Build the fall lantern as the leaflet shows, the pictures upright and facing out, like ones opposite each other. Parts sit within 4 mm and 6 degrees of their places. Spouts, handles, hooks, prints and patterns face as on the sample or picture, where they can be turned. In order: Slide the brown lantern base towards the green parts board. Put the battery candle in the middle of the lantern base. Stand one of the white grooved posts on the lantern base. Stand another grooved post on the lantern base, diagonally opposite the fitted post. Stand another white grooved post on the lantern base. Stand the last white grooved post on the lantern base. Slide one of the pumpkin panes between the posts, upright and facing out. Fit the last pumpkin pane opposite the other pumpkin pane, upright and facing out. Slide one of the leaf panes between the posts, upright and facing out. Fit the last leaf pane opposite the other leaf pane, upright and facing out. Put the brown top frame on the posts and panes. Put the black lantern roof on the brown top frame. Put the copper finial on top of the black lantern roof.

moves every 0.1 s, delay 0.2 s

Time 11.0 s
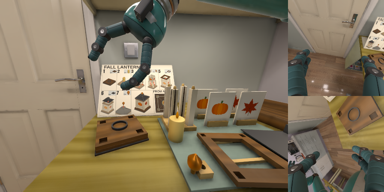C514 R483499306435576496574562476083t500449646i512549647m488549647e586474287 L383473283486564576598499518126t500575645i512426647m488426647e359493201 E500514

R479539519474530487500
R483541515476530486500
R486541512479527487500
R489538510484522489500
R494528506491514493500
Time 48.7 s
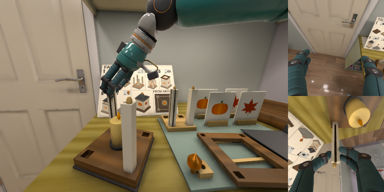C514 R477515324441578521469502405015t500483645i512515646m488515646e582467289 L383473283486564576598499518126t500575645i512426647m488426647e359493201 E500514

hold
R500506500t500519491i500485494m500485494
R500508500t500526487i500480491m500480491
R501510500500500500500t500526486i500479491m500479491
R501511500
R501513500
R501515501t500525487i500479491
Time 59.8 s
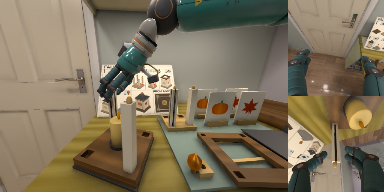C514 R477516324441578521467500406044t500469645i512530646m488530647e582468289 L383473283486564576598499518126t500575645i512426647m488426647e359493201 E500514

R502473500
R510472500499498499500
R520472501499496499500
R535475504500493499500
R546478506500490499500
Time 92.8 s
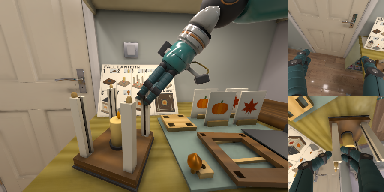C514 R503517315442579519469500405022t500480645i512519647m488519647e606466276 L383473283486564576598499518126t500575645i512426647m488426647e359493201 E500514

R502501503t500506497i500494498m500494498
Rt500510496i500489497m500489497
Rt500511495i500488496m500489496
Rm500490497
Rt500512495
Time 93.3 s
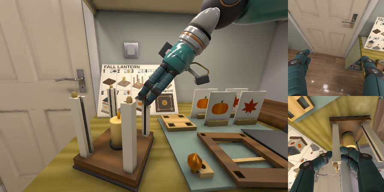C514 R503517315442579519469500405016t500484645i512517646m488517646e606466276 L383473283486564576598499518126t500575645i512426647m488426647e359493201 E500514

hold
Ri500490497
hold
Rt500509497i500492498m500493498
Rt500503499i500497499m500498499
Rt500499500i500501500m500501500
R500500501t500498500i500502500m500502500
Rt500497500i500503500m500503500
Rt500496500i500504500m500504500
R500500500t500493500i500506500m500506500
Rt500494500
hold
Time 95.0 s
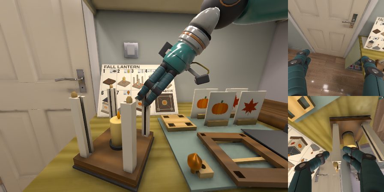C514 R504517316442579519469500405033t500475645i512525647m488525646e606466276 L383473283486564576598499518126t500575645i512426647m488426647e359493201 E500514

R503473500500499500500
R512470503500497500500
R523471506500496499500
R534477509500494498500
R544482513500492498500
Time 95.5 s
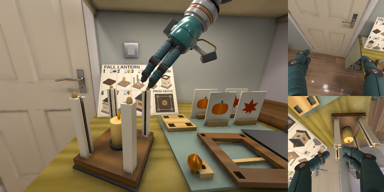C514 R507504317442579518471500404033t500475645i512525647m488525646e607460274 L383473283486564576598499518126t500575645i512426647m488426647e359493201 E500514

R552489515500492498500
R556494516501492499500
R558498517501491499500
R558500518501491498500
R558503518501491498500e508501491
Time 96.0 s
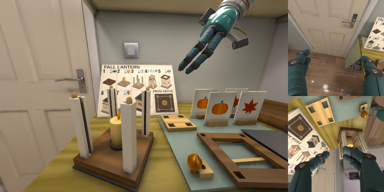C514 R534497324442581511484502401033t500475645i512525647m488525646e617459265 L383473283486564576598499518126t500575645i512426647m488426647e359493201 E500514

R557506517501491499500
R553512516501492499500
R549518515500493499500
R537524512500494499500
R525526508501495499500
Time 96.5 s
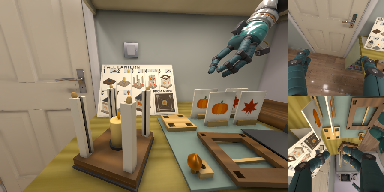C514 R565500332443582503500503400033t500475645i512525647m488525646e621461261 L383473283486564576598499518126t500575645i512426647m488426647e359493201 E500514

R513522504
R505514502
R500508501
R499504500
hold
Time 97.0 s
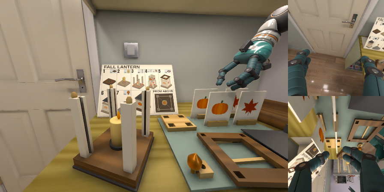C514 R574511335444583500506503400033t500475645i512525647m488525646e621467262 L383473283486564576598499518126t500575645i512426647m488426647e359493201 E500514

R500500500
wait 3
R500506500499500500500t500504500i500495500m500495500
R499512499
R499517499t500504500i500495500
R500518500t500504500i500494500m500495500
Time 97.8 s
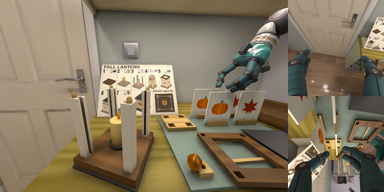C514 R574513335444583499506503400030t500476645i512523647m488523646e621467262 L383473283486564576598499518126t500575645i512426647m488426647e359493201 E500514

R500517501t500504500i500495500m500495500
R500513501500500499500t500504500i500495500m500495500
R500508500t500504500i500494500m500495500
Rt500504500i500494500m500495500
Rt500504500i500494500m500495500
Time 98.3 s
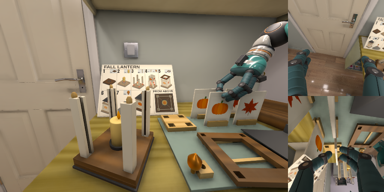C514 R574522334445583499506502400017t500482645i512516647m488516647e621471262 L383473283486564576598499518126t500575645i512426647m488426647e359493201 E500514

Rt500504500i500494500m500495500
Rt500504500i500494500m500495500
Rt500504500i500494500m500495500
Rt500504500m500495500
Rt500503499i500496498m500498499
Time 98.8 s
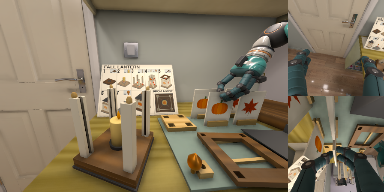C514 R574522334445583499506503400004t500488645i512508647m488509647e621471262 L383473283486564576598499518126t500575645i512426647m488426647e359493201 E500514

Rt500510495i500491495m500493496
Rt500518490i500485492m500488493
Rt500520489i500483491m500486493
hold
R500498500
R500493500
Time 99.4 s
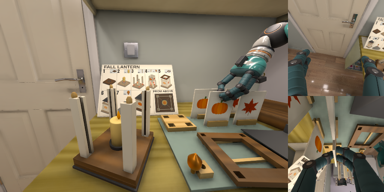C514 R574522334445583499506502400000t500490645i512506647m488506645e621471262 L383473283486564576598499518126t500575645i512426647m488426647e359493201 E500514

R500487500
R500481500
R499477499500498500500
R496477496500493500500
R493480493500487500500
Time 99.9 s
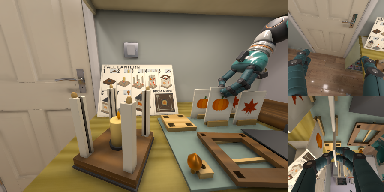C514 R574517334445583499506502400000t500490644i512506646m488506645e621469262 L383473283486564576598499518126t500575645i512426647m488426647e359493201 E500514

R488483489499479500500
R485485486499473500500
R482487484500469500500
R482489484500468500500
R482491483500468499500e477492518
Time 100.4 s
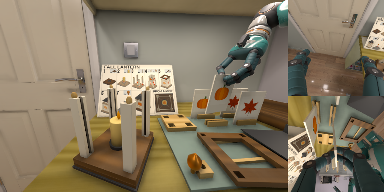C514 R569506330447583482535502406000t500491644i512506646m488506646e615466268 L383473283486564576598499518126t500575645i512426647m488426647e359493201 E500514

R481492483500468499500e478485515
R480492483500468499500e478479513
R480495483499468499500e477479512
R480493483500468500500e477476510
R480494483500468500500e477475507
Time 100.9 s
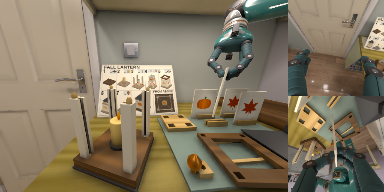C514 R559502320468583455582501443000t500491644i512506646m488506646e604460277 L383474283486564576598499518126t500575645i512426647m488426647e359493201 E500514

R480494483500468499500e475474506
R479493483500468499500e473473505
R478492484500468499500e471472503
R477491485500468500500e469471502
R476490486500469500500e467469499
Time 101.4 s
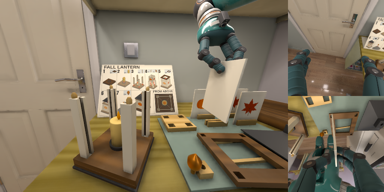C514 R549498311500583444600500500000t500491644i512506646m488506646e590447281 L383473283486564576598499518126t500575645i512426647m488426647e359493201 E500514

R475489487501469499500e464468496
R474486488501468499500e462467492
R474486489500468500500e460467489
R472485491500468500500e459469486
R471482492501468500500e459469482
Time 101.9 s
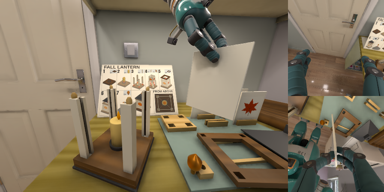C514 R537492304533583455582499557000t500491644i512506646m488506646e572430280 L383473283486564576598499518126t500575645i512426647m488426647e359493201 E500514

R469480494501468500500e464476483
R468480496500469500500e468485487
R466475499500468500500e468484483
R464474502501468500500e469484480
R463473504501468500500
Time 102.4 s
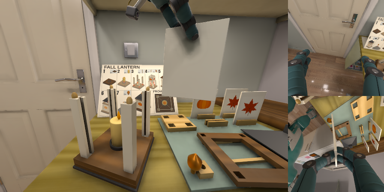C514 R521482302553583482535498594000t500491644i512506646m488506646e551416273 L382474283486564576598499518126t500575645i512426647m488426647e359493201 E500514

R462470505500468500500
R462473506500468500500
R463477506501468500500e482494487
R464481506501468500500
R465486505500468500500
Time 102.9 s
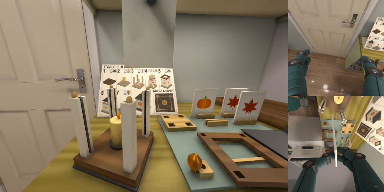C514 R501467305554583516475498597000t500491644i512506646m488506646e537411265 L383473283486564576598499518126t500575645i512426647m488426647e359493201 E500514

R468494505500468500500
R471502505500469501500
R475514503500470501500
R479523502501472500500
R482528501501475500500
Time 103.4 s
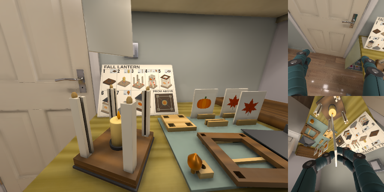C514 R482461309535583544425497566000t500491644i512506646m488506646e533409262 L383473283486564576598499518126t500575645i512426647m488426647e359493201 E500514

R485528501500479501500
R491522500500487501500
R496515500500495500500
R499508500500499500500
R500504500
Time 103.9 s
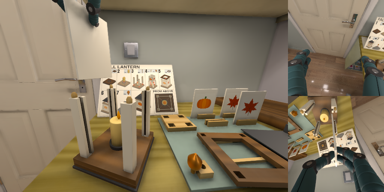C514 R472475310514583555405496530000t500491644i512506646m488506646e537413267 L383473283486564576598499518126t500575645i512426647m488426647e359493201 E500514

hold
Rt500518491i500482491m500487494
hold
R500500500
hold
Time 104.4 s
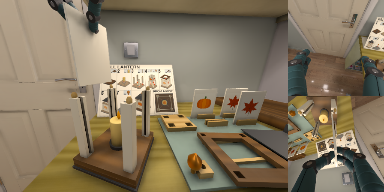C514 R472477310513583555404496529000t500491644i512506646m488506646e537414268 L383473283486564576598499518126t500575645i512426647m488426647e359493201 E500514

hold
R499503502500500501500
R498505504500499502500
R498507504500499502500
R499507503501500502500
R499507501
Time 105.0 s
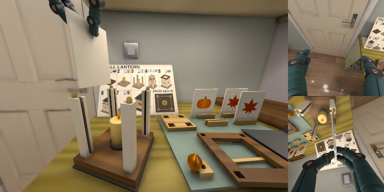C514 R471478311511583555404494528000t500490644i512505646m488506646e537414269 L383473283486564576598499518126t500575645i512426647m488426647e359493201 E500514

R500505500
R500504500
R500503500
hold
hold
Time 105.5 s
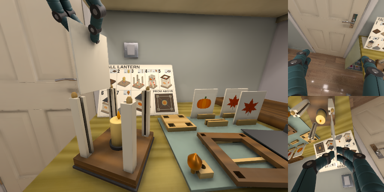C514 R471482312510583555404493528000t500490644i512505646m488506646e537416270 L383473283486564576598499518126t500575645i512426647m488426647e359493201 E500514

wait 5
R500500500500501500500
hold
hold
R500500500500501500500
hold
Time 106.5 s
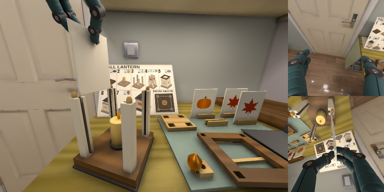C514 R471482312511583555405493529000t500490644i512505646m488506646e537416270 L383473283486564576598499518126t500575645i512426647m488426647e359493201 E500514

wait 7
R500501501
R499502501
R499503500
R500502500
R500502500
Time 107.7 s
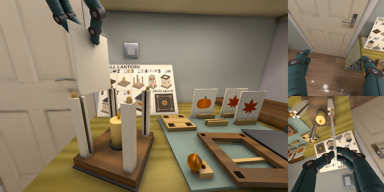C514 R471482312511583555405493530000t500490644i512505646m488506646e536416270 L383473283486564576598499518126t500575645i512426647m488426647e359493201 E500514

hold
hold
hold
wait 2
R501504500501500501500
R501509500
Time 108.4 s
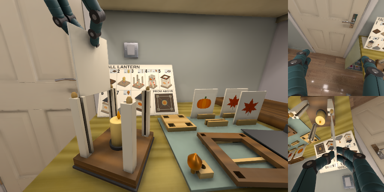C514 R471483312511583555405493530000t500490644i512505646m488506646e536416270 L383473283486564576598499518126t500575645i512426647m488426647e359493201 E500514

R501514500
R500518500501499500500
R500524500
R500528500500500500500
R500531501
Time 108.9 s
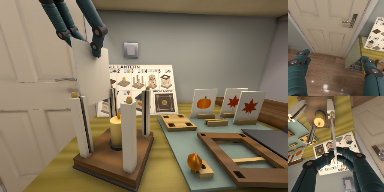C514 R471490312510582557405491529000t500490644i512505646m488506646e536418271 L383473283486564576598499518126t500575645i512426647m488426647e359493201 E500514

R500532501
R500532500
R500532500
R500527501
R500521501
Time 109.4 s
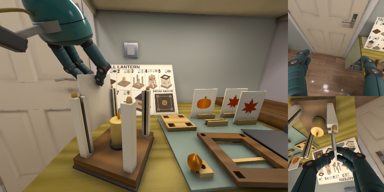C514 R471507311510582556405492529000t500490644i512505646m488506646e533425276 L383473283486564576598499518126t500575645i512426647m488426647e359493201 E500514

R500514500e496505501
R501510500e496503500
R500506500
R500504501
hold
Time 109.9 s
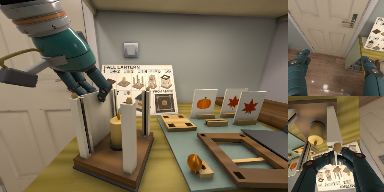C514 R471517311510582556405492529000t500490644i512505646m488506646e530430277 L383473283486564576598499518126t500575645i512426647m488426647e359493201 E500514

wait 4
Rt500509496i500491496m500493497
Rt500501500i500499500m500499500
Rt500498500i500501500m500502500
Rt500497500i500503500m500503500
Rt500497499i500504499m500504499
Rt500492500i500512500m500509500
Rt500487501i500516500m500514501
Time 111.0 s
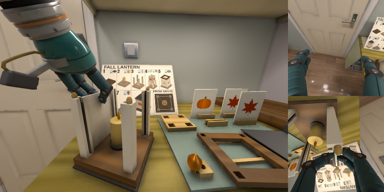C514 R471517312510582556405492529003t500488645i512508647m488509646e530431278 L383473283486564576598499518126t500575645i512426647m488426647e359493201 E500514

Rt500490501
hold
Rt500498500m500504500
Rt500499500
hold
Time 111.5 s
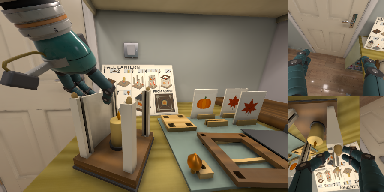C514 R471517312510582556405492529030t500476645i512524647m488523647e530431278 L383473283486564576598499518126t500575645i512426647m488426647e359493201 E500514

R500497499
R500491499
R501482500500501500500
R502476501500502501500
R510472504498506502500
R522472509495514503500
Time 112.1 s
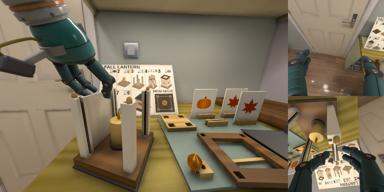C514 R472512312510582556405491530031t500475645i512524647m488524647e531429277 L383473283486564576598499518126t500575645i512426647m488426647e359493201 E500514

R534476515493520504500
R543483519493521503500
R549488522494521502500e533496504
R553492523495520502500e534498504
R555494524497518501500e535499503
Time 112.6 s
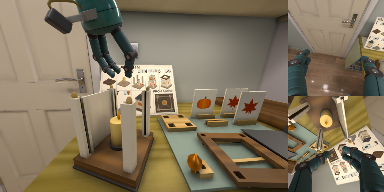C514 R486500317519587545417490554032t500475645i512524647m488524647e543424277 L383473283486564576598499518126t500575645i512426647m488426647e359493201 E500514

R556498524497517500500e533502503
R555496525498516500500e531502501
R555498524498516499500e530505501
R556501524498516499500e526506501
R555501524498516499500
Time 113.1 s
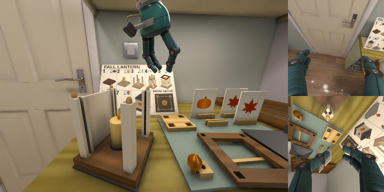C514 R519497330531590530442493581032t500475645i512524647m488524647e562424278 L383473283486563576598499518126t500575645i512426647m488426647e359493201 E500514

R555501524499516498500
R555505524499517497500
R552509523500518497500
R547514521500518496500
R539520518500517496500
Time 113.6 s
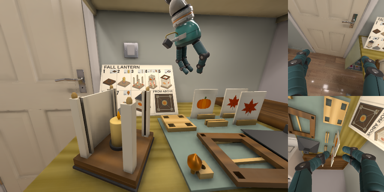C514 R550499342541590515470497595032t500475645i512524647m488524647e574429280 L383473283486564576598499518126t500575645i512426647m488426647e359493201 E500514

R529524514501514496500
R518523509501509497500
R508517504
R501510501
R499506499
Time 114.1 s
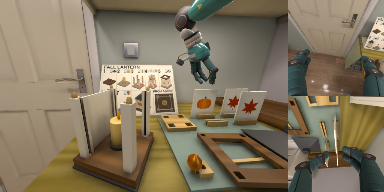C514 R567510349549587504495498600032t500475645i512524647m488524647e575439284 L383473283486564576598499518126t500575645i512426647m488426647e359493201 E500514

hold
R500501500
hold
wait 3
R501506500501500500500t500505500i500495500m500495500e499498500
R501512500502499500500
